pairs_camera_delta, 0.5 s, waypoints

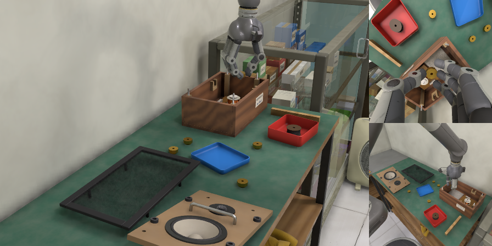R 190 -175 1566, -5 92 40, -97 6 -24, 24, tips 0 -22 176, 30 17 176, 0 25 179, -30 18 177. Base. Camera 683, -1 -91 -41

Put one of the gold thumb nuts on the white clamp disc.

position x=-8 y=-31 z=+111 rotation rx=-0.7 ry=-33.5 rz=-14.3 grip=-15 thumb thumb_x=+0 thumb_y=+6 thumb_z=-2 index index_x=+0 index_y=+0 index_z=+0 middle middle_x=+0 middle_y=-10 middle_z=-3 ring ring_x=+0 ring_y=+0 ring_z=+0 | base forward=+0 left=+0 turn_left=+0.0
